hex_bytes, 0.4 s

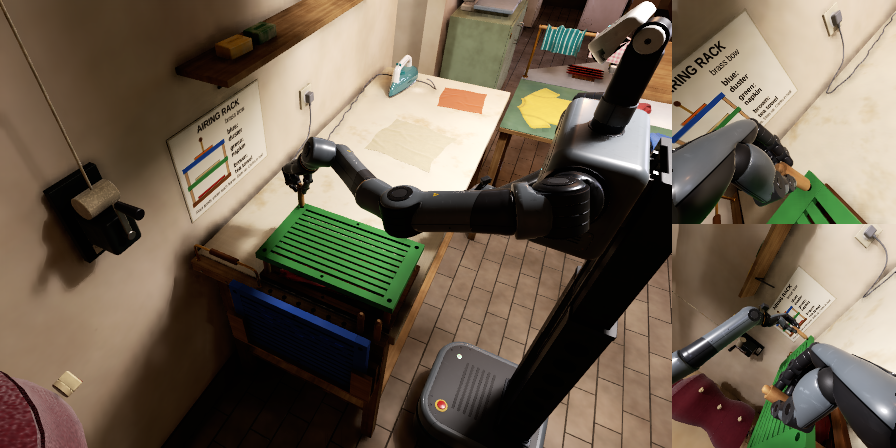R 276 835 923, -55 0 -83, -83 0 55, 13, tips 17 31 123, 25 60 125, 6 60 124, -14 43 57. L -107 837 1046, 1 100 1, 73 0 -69, 10, tips 17 -33 123, 25 -60 125, 6 -59 124, -14 -43 56. Base. Camera 1885, 0 69 73, 100 0 0

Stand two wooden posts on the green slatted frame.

800800800800800800FE88008008008008008008008008008008008008007FB82C800800800FFF800800800800800800800800800800800800800800800
